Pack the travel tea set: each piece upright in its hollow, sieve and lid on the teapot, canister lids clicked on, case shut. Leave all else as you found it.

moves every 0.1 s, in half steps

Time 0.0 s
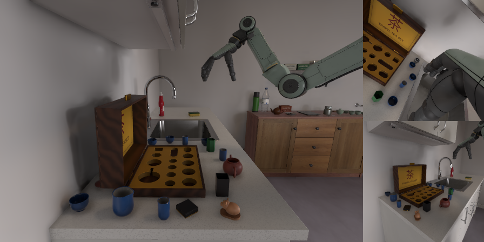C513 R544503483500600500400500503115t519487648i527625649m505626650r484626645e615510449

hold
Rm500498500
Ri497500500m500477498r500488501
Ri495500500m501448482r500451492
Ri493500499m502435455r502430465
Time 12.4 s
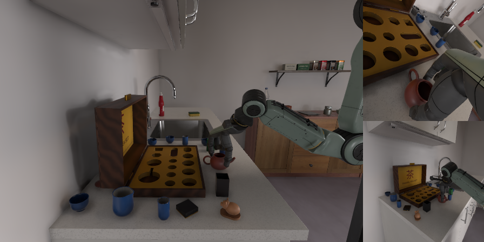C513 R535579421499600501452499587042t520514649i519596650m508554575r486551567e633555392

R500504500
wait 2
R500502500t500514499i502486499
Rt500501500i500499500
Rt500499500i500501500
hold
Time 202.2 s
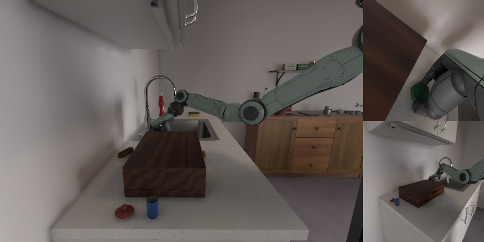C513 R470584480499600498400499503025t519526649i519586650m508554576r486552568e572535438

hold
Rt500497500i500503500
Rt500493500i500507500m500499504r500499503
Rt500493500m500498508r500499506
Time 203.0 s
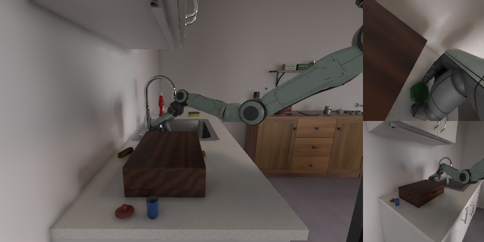C513 R470584480499600498400499503034t519520649i519593650m508552588r486549578e572535438

R500492500
R500482500m500500501
R500470500r500500501
R498458498t500498500i500502500
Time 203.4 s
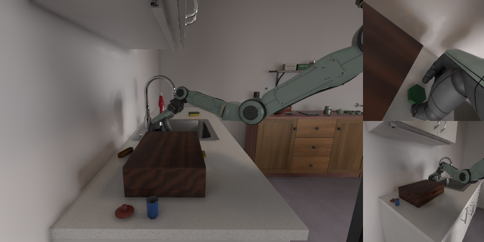C513 R470579480499600498400499503034t519520649i519593650m508552589r486548580e571535438

R489440491496508500500t500495500i500505500
R476428482492516501500t500491500i500508500
R466428473488524503500t501489500i500510500
R457436468486530505500t501488500i500511500
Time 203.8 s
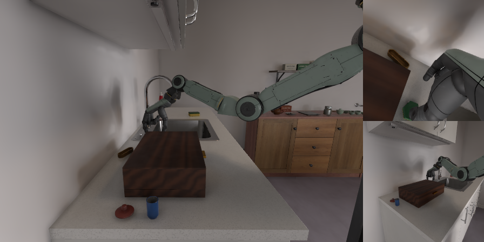C513 R464564476497600491402498518048t519510649i519602650m508552589r486548580e568531437

R455442466484532505500t500489500i500511500
R453440466484534505500t500489500i500511500
R453440466484534505500t500489500i500511500
R455442464486532505500t500489500i500510499
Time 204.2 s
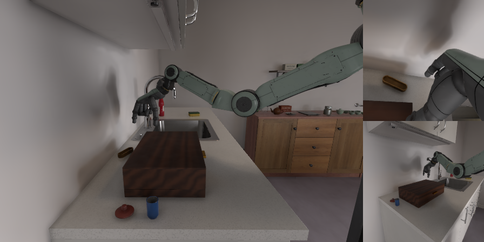C513 R453551468489598481410498543070t519496649i519617650m508552589r486548580e561526433

R457442466486532505500t500489499i500510498
R459448467486530505500
R470474476490522505500
R483502485494512503500
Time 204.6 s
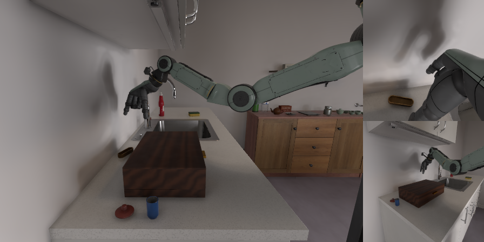C513 R445542461482595476420500559083t519487647i519626648m508552589r486548580e556520429

R494512495
R498504498500502500500
hold
hold
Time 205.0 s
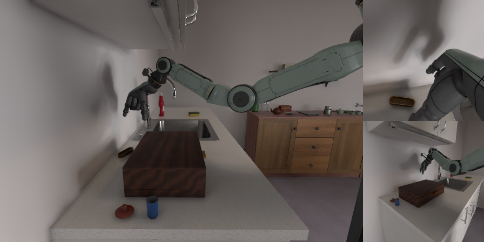C513 R445543461482595475421500561083t519487647i519625648m508552589r486548580e556521428

R500502500
R500512500e502512500
R500526500e502528500
R500536500e500540500
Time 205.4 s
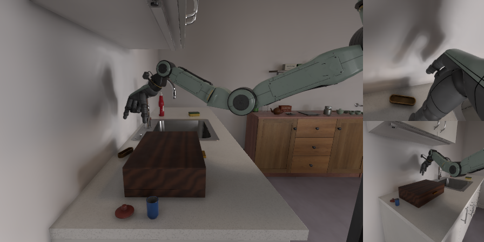C513 R445548461482595475420500561083t519487647i519625648m508552589r486548580e556523428

R500536500e500540502
R500528500e500530500
hold
hold
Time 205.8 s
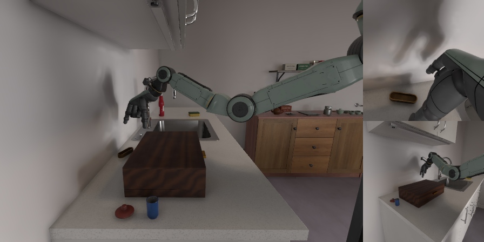C513 R444552461482595475420500561083t519487647i519625648m508552589r486548580e556530428

hold
hold
R500502500
R502500500t500506502i500498501
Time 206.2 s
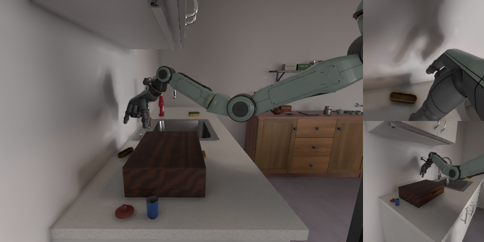C513 R445552461482595475420500561083t519487647i519625648m508552589r486548580e556530428

R509494493t500510501i500495501
R515492485t500512501i500492502
R506510475t500512500i500490501
R489530471t500510500i500490501
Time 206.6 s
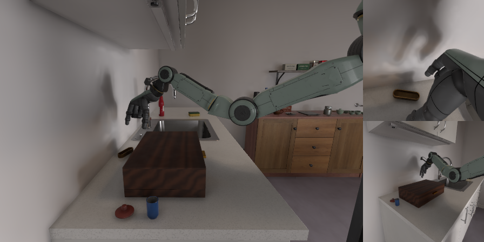C513 R446553457481595475421500561063t520501649i519615650m508552589r486548580e557533426

R468542483t500510500i500489500
R454540498t500511500i500490500
R450538504500500502500t500511500i500490500
R462554503t500509500i500490500
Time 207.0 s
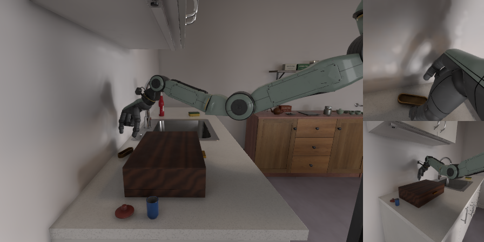C513 R436563456482595475420500560044t520514649i519602650m508552589r486548580e553527425

R478570502t500502500i500491500
R490564501t500502500i500496500
R496544502t500499500
R500522502t500507499i501494499m500500499r500500498
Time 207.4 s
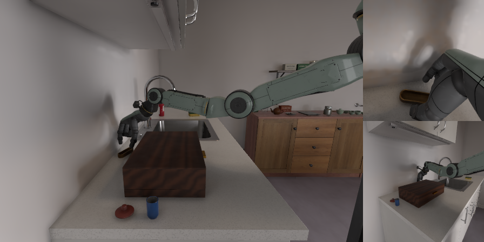C513 R434575456481595475420500560039t520516649i519596650m508552589r486548580e552525425

R500508502t500501500i500499500m500500501r501500500
hold
R500500500m500500501r500500501
R500498500t500501500i500498500
R498492502500508500500t500505500i500495500
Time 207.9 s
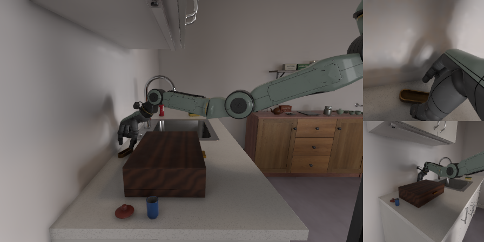C513 R434575456481595475420500561036t520518649i519594650m508552590r487548580e553526425

R496484502500516500500i500495500
R496494500500514500500t500505500i500494500
R498510500500510500500t500504500
R500512500t500504499i500494499m500500499r500500499
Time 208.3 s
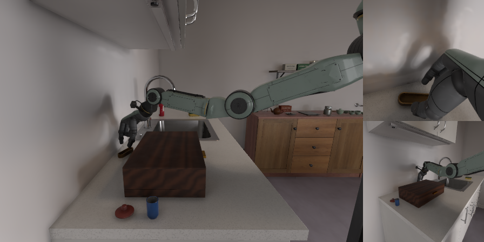C513 R434574457479595477426500568028t520523649i520589650m508552590r487548580e552526423

Rt499500500i500499500m500501500r500501500
R500500500t500501500r500500501
R500500500r500500501
hold
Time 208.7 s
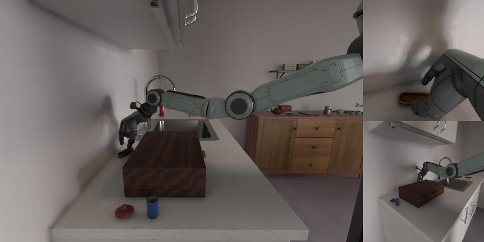C513 R434575457478595477427500569026t520525649i520587650m508553590r487548580e552526423

hold
R500510500
R500522500
R500530500
